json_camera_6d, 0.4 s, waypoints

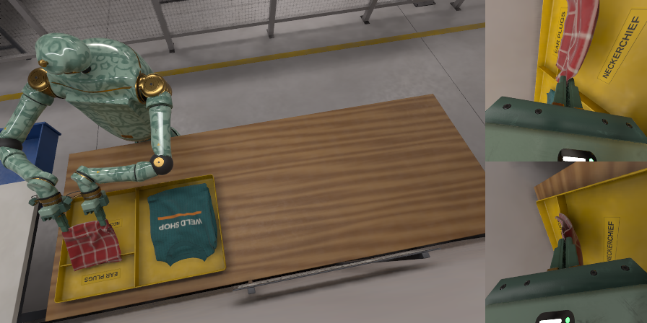R -726 274 983, 16 93 34, -12 -33 94, 2. L -580 253 999, 14 93 35, -13 -33 94, 3. Base. Camera 1137, -3 -42 -91
{"right": {"position": [-0.726, 0.274, 0.983], "rotation": [-0.980, 0.188, -0.057, -0.117, -0.325, 0.938], "gripper": 0.002}, "left": {"position": [-0.580, 0.253, 0.999], "rotation": [-0.982, 0.174, -0.076, -0.131, -0.329, 0.935], "gripper": 0.003}, "base": [0.000, 0.000, 0.000]}

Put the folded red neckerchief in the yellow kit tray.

{"right": {"position": [-0.738, 0.245, 1.086], "rotation": [-0.982, 0.184, -0.044, -0.122, -0.437, 0.891], "gripper": 0.005}, "left": {"position": [-0.590, 0.225, 1.101], "rotation": [-0.984, 0.168, -0.064, -0.134, -0.447, 0.884], "gripper": 0.000}, "base": [0.000, 0.000, 0.000]}
